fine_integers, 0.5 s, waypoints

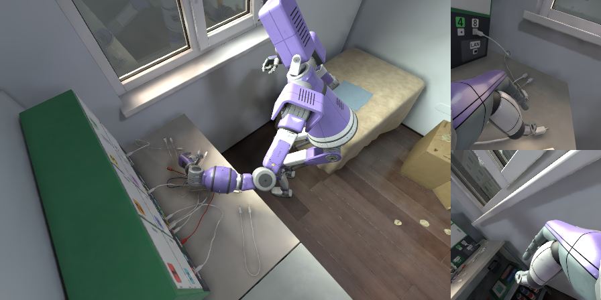R 277 -282 127, 22 91 -36, 97 -24 0, 13, tips 15 27 124, 15 66 125, 6 44 74, -10 41 66. L 534 374 68, -1 -77 -64, -100 1 0, 13, tips 15 -27 124, 15 -66 125, 6 -44 74, -10 -40 66. Base. Camera 135 865 1006, 22 -50 -84, -95 -29 -7
27744,-28152,12730,-16813,-13131,-11563,1264,1503,2729,12435,1504,6620,12498,612,4367,7449,-1042,4063,6607,53441,37369,6843,16955,-17027,7873,1277,1522,-2730,12405,1512,-6648,12518,643,-4364,7416,-989,-3973,6606,0,0,0

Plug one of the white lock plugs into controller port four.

27761,-28177,12716,-16893,-13119,-11585,1206,1479,2711,12382,1508,6662,12511,568,4306,7410,-1044,4062,6616,53340,37498,4907,16857,-17242,7852,1299,1557,-2641,12436,1557,-6580,12540,629,-4395,7335,-990,-4003,6674,-3,-7,-4
